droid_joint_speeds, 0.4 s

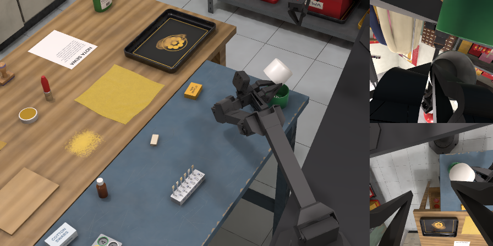R joints 50 8 77 -2 99 47, 311 -178 276, -1 -6 -100, -4 100 -6, 66. L joints 42 61 64 97 93 -126, 328 -42 109, -64 -75 13, 76 -65 2, 4. Camera -65 1333 1377, 33 -62 -71, -91 -42 -6

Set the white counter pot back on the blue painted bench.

[0.00, 0.00, 0.00, 0.00, 0.00, 0.00, 0.00, 0.06, -0.32, 0.08, -0.52, -0.37, 0.31, 1.00]
